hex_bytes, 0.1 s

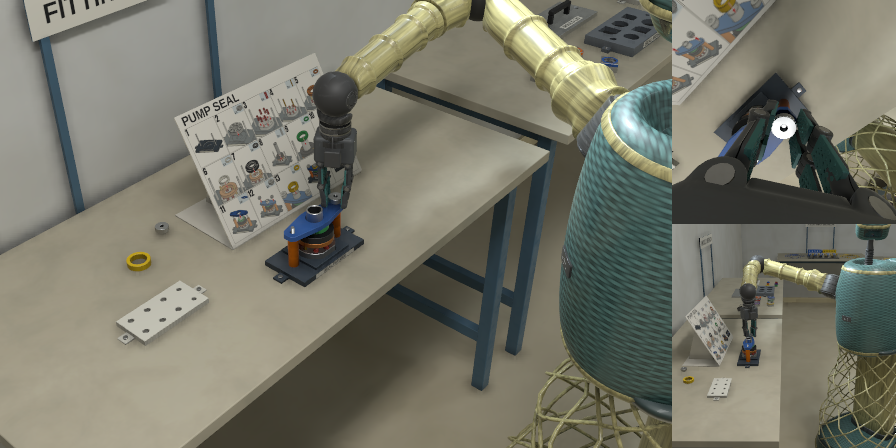R -1 993 1487, 0 100 0, 99 0 -15, 27. Base. Camera 1112, 0 58 81, 100 0 0

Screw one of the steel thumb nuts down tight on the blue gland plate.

8008008008017FF8DBC9A800800800
